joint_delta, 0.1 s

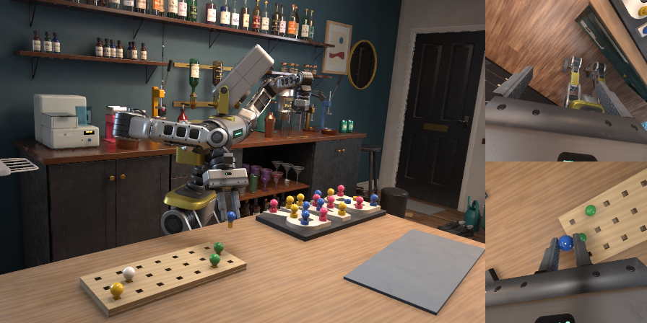R joints 67 119 -66 121 -102 70 56, 293 -563 123, 32 -35 -88, -73 -69 0, 24. L joints -15 126 48 114 -46 98 -132, 314 254 284, 0 0 -100, 0 -100 0, 110. Torso joints 368. Base. Camera 619 -1512 473, -30 93 -20, 95 31 6

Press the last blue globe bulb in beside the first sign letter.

R495445531546487530530491 L499499499501499499500500
